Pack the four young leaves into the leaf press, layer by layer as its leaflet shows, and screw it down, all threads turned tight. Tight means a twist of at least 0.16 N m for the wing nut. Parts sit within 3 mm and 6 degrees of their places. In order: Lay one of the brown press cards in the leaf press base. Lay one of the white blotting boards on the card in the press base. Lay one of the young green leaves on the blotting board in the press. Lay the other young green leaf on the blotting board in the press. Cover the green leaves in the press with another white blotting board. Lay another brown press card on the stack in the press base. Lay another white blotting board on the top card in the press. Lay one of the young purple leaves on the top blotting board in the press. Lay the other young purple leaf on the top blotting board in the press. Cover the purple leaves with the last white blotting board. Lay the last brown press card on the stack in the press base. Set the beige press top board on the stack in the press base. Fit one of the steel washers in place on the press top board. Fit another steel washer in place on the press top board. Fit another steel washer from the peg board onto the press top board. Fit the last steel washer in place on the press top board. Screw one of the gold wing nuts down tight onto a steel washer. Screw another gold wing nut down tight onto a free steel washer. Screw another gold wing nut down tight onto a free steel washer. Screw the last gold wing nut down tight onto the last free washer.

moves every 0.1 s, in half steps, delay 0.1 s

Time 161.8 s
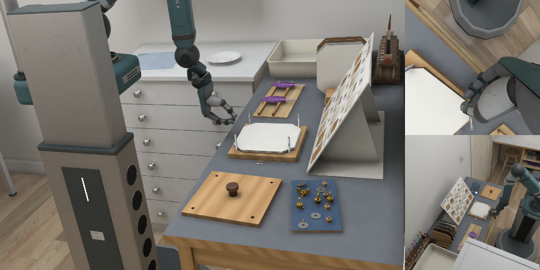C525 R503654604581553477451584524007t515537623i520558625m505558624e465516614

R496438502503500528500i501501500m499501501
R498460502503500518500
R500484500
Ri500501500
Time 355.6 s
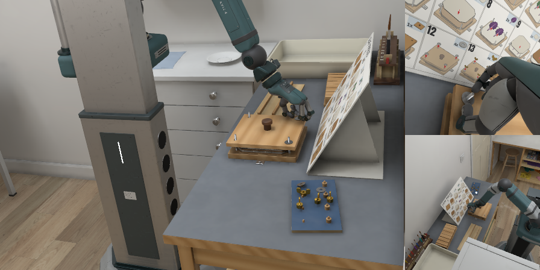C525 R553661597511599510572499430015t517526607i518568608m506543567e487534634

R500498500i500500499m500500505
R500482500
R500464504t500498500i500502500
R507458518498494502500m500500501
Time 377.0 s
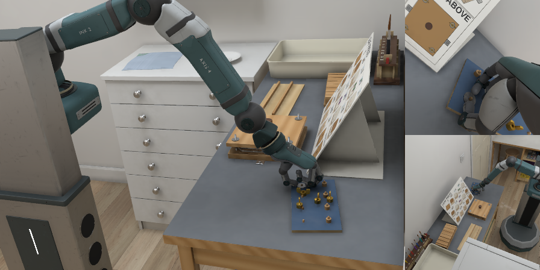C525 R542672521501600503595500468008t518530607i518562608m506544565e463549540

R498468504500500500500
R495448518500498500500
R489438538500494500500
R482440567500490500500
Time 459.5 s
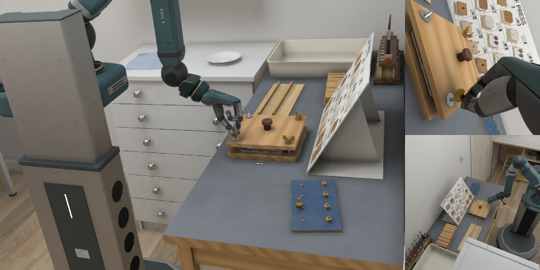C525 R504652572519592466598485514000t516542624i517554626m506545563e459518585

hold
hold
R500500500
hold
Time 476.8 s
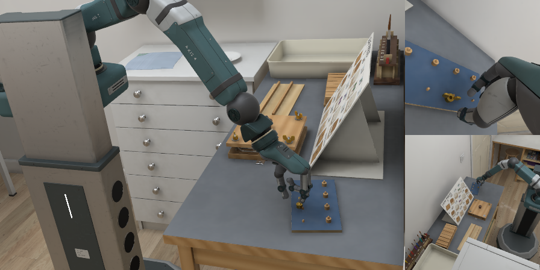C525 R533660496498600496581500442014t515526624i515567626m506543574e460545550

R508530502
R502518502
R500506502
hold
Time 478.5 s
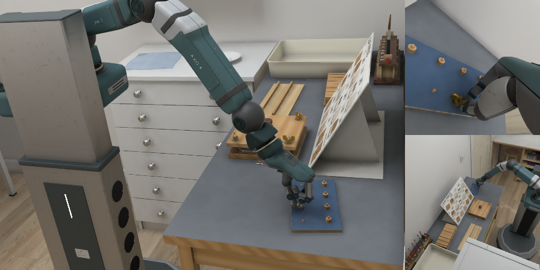C525 R535666496498600497582500443000t515537625i517553626m506543574e462551550

Rt501512496i502486495m500500497
Rt501513495m500500497
R500498500t502514495i503486494m500500497
R500484500i502487495m500500497
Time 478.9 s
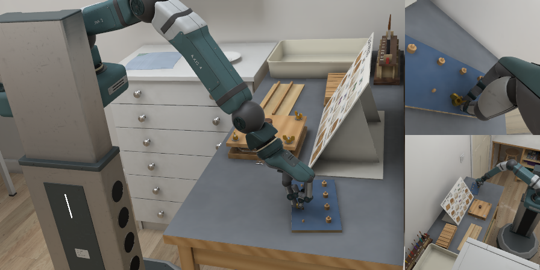C525 R535666496498600497582500443000t515537624i517550625m506543572e462551550

R500468504m500500497
R497456522500496500500m500500497
R492454546500494500500
R488460574500490500500t502513496m500500497
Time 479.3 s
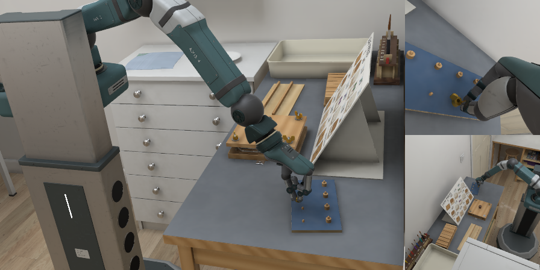C525 R535661498498600496582500443000t515538624i517550625m506543568e461546551

R485468595500488500500
R483474605500486500500m500500497
R483476605502486502500
R483476605502486502500
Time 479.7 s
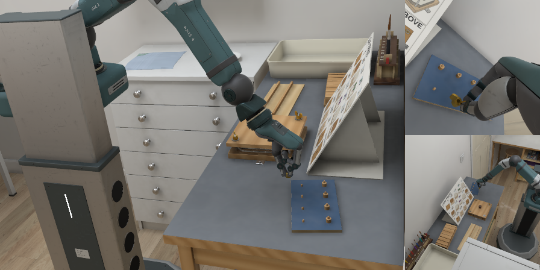C525 R533654512498600496586499449000t515537624i517550625m506543565e460533560

R484476607502484502500i502488495m500501499
R484478609500484500500
R486480609500482500500
R486482609500482500500t502514495m500501499
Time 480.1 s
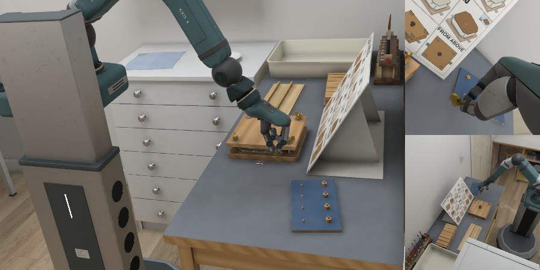C525 R528649537499600495592499460000t515538624i517550625m506544563e457523570

R486484609502482502500
R484490611502480502500
R484494611500480502500
R484498611500478500500
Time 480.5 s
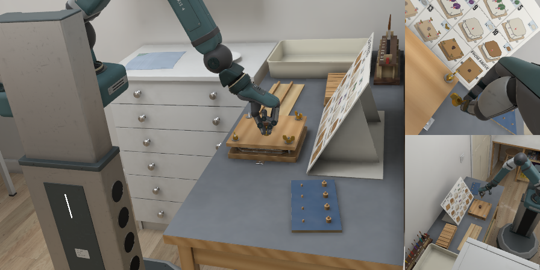C525 R525645558499600495596500472000t515538624i517551625m506545562e455516580

R486498611500478500500
R484500613502478500500
R484500613502476502500
R484500613500476500500
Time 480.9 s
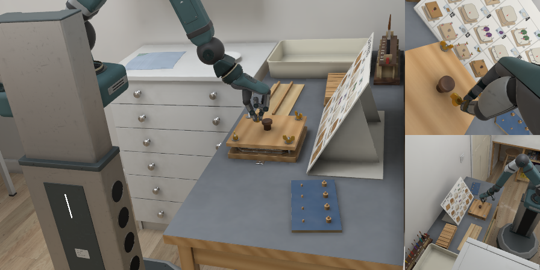C525 R522645577500600495599500486000t515538624i517551625m506545562e454513590

R486504607500476500500
R487516582502482500500
R492528554502488500500
R497522528
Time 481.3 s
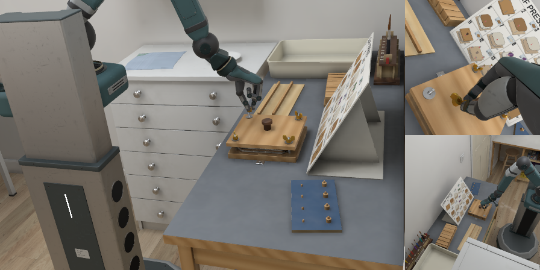C525 R518646600501600495600500504000t515538624i517551625m506545562e455513599

R500508512
hold
hold
R500502510500498498500
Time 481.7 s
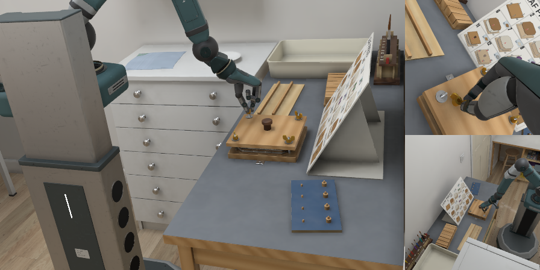C525 R518649603501600495600500506000t515538624i517551625m506545562e457515600

R501502520500494494500t503513495
R501500526500492492500
R501500524500492492500
R501500516
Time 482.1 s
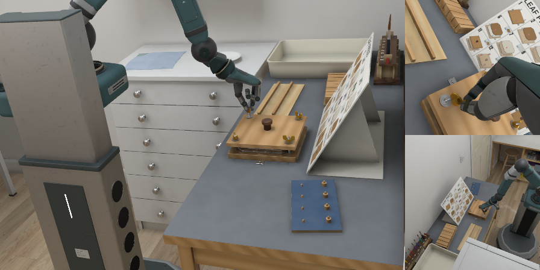C525 R518649607504600495599496510000t515538624i517551625m506545562e457515602

hold
hold
hold
R500504500
R500506500
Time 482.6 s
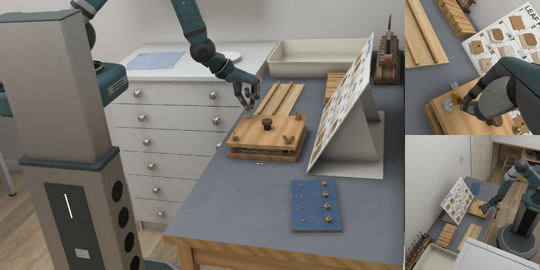C525 R518649609506600495599494512000t515538624i517551625m506545562e457515603

R502508500
R502506500
R500504500
hold
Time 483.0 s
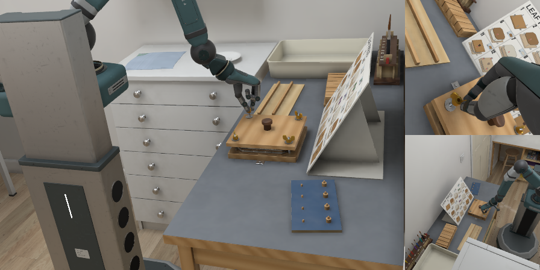C525 R519651609506600495599494512000t515538624i517551625m506545562e459516603

hold
R500504500
R500508500
R498510500
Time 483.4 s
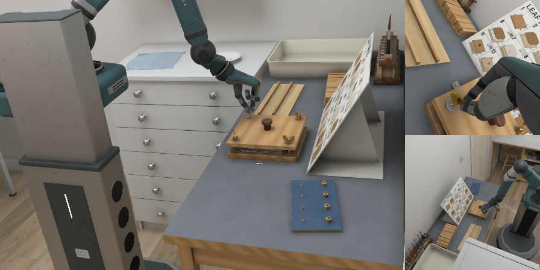C525 R518651609506600495599494512000t515538624i517551625m506545562e459517603

R498510500
R500508500
R500506500
hold
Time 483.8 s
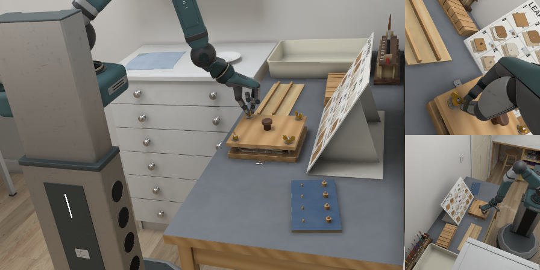C525 R518653608506600495599494511000t515538624i517551625m506545562e460518603

R500500500500500500500
hold
R498500502500500504500t501507498i501494498
R496502506502502510500t499500500i500501500
R494502508502502512500t500498500i500502500
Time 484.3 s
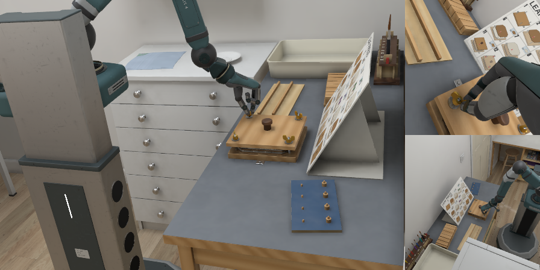C525 R518653609505600495599496511000t515538624i516552626m506545562e460518603

R496502508502502508500t501495500i500503499
R498502508504504502500t501489500i499512499m500500502
R498504508504504500500t500480500i499524498m500497504
R498504508504504500500t500485501i499525498m500499505
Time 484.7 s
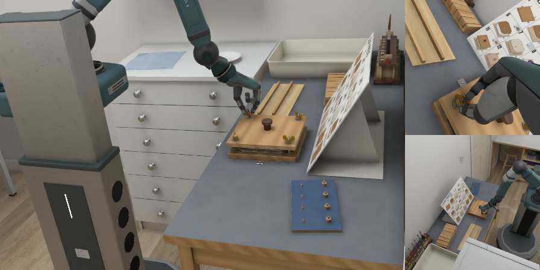C525 R517654610500600498600500509007t515531624i516561625m506545563e460518603

R500502506i500512500m500499508
R492500494502504500500t500497500i500501501
R479500473502508500500i500496501m500500506
R459500469500508500500
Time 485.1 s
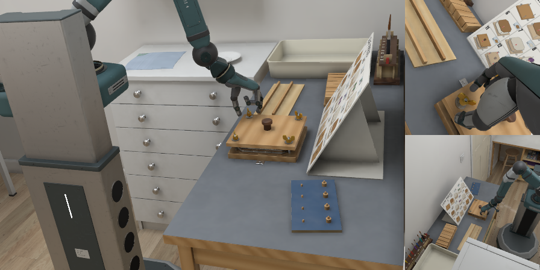C525 R516654610500600499600500506027t515519624i515578625m506543572e460518604

R440500486
R442500512500496500500
R459502537500490500500i500496500
R493502544500488500500i501495500
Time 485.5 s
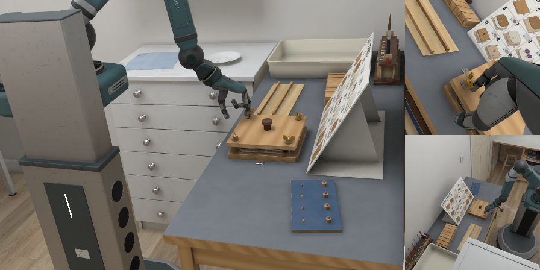C525 R506654609500600500600500505028t515518624i514579625m506543574e458516602

R531500541500490502500i501495500
R553500518500496502500i501498500
R556502488500504500500
R535502465500510500500i500503501
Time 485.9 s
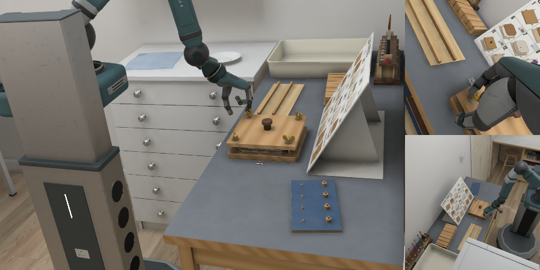C525 R511654614500600499600500510024t515518624i516570625m506543574e459517606

R500500452500512500500i499505501
R467500461500510500500i499505501
R443500484500504500500i499502500
R446500512500496500500
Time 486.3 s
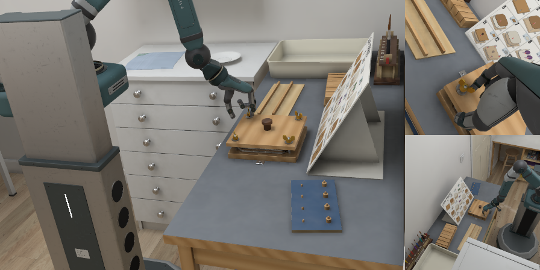C525 R510655607500600500600500503028t515518624i515579626m506543574e459517602

R465502537500490500500i500495499
R501502544500488500500i501494499
R537500539500490500500
R557500516500498500500i501498500
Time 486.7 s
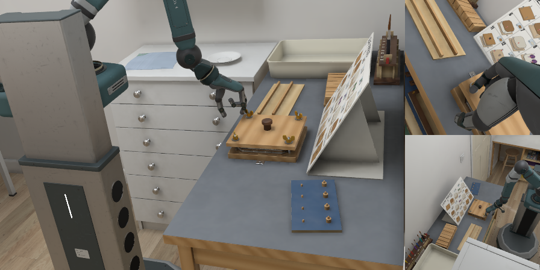C525 R505655612500600500600500509026t515518624i515575625m506543574e458516605

R556502486500504500500i500501500
R533502463500510500500i500504501
R496500452500512500500i499505501
R463500461i499505501
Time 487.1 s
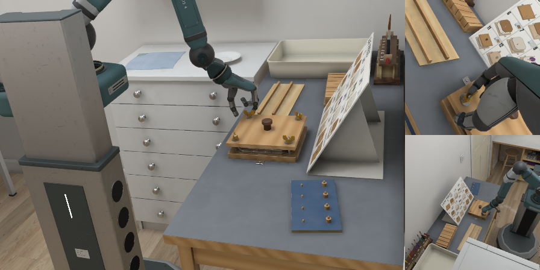C525 R514655611500600500600500507024t515518624i516572625m506543574e460518604

R441500484
R446500514500496500500
R467502539500490502500i500495499
R504502546500488502500i500494499
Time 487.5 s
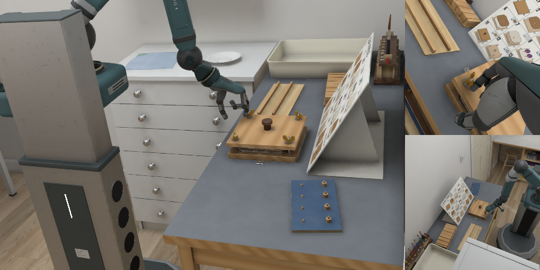C525 R505655609501600500600499506029t515518624i514580626m506543574e458516603

R539500537500492500500i501495499
R557500514500498500500
R555502484500504500500
R531502463500510500500i500504501
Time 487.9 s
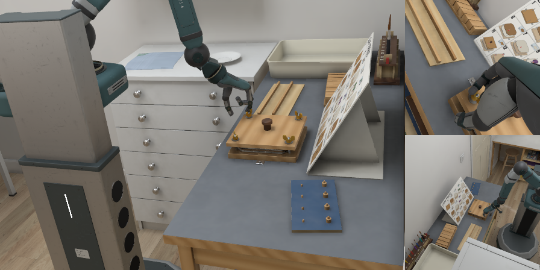C525 R510655614500600500600500510024t515518624i515571624m506543574e459517606

R492500452500512500500i500505501
R461500463i499505501
R442500486
R448500514500496500500
